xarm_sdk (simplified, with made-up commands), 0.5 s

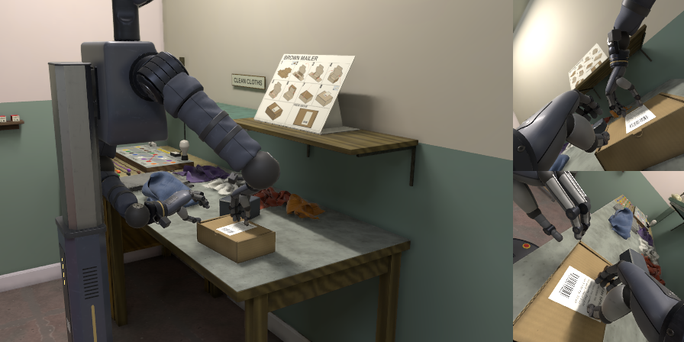R 384 -45 94, 1 -2 -100, -11 99 -2, 43, tips 15 19 125, 21 77 125, 4 78 127, -12 75 122, -28 77 109. L 259 -6 128, 79 15 -60, -59 -11 -80, 35, tips 15 -22 124, 20 -72 125, 4 -72 125, -12 -72 122, -28 -75 109. Base. Camera -382 -1458 651, 49 84 -24, 86 -50 0
right.set_servo_cartesian([384.0, -44.7, 93.9, -178.9, 0.3, -173.9])
right.set_gripper_position(385)
right.move_thumb(14.7, 19.3, 124.6)
right.move_index(20.8, 77.1, 125.5)
right.move_middle(4.0, 78.4, 126.9)
right.move_ring(-12.2, 74.9, 121.6)
right.move_little(-27.7, 77.1, 109.0)
left.set_servo_cartesian([259.4, -6.1, 128.0, -126.8, 0.4, -79.2])
left.set_gripper_position(310)
left.move_thumb(15.0, -21.7, 124.2)
left.move_index(20.4, -71.6, 125.3)
left.move_middle(4.2, -71.8, 125.3)
left.move_ring(-12.0, -71.8, 121.9)
left.move_little(-27.6, -74.6, 109.0)
base.move(0.0, 0.0, 0.0)

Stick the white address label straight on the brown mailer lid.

right.set_servo_cartesian([361.3, -48.7, 81.8, -178.8, 0.3, -173.9])
right.set_gripper_position(360)
right.move_thumb(14.9, 19.4, 124.6)
right.move_index(21.5, 75.3, 125.5)
right.move_middle(4.0, 74.6, 125.1)
right.move_ring(-12.2, 75.0, 121.6)
right.move_little(-28.0, 77.0, 109.0)
left.set_servo_cartesian([230.0, 57.6, 151.2, -130.0, 0.4, -81.6])
left.set_gripper_position(313)
left.move_thumb(14.8, -21.8, 124.2)
left.move_index(20.4, -71.7, 125.3)
left.move_middle(4.3, -71.9, 125.2)
left.move_ring(-12.0, -72.0, 122.0)
left.move_little(-27.4, -74.9, 108.8)
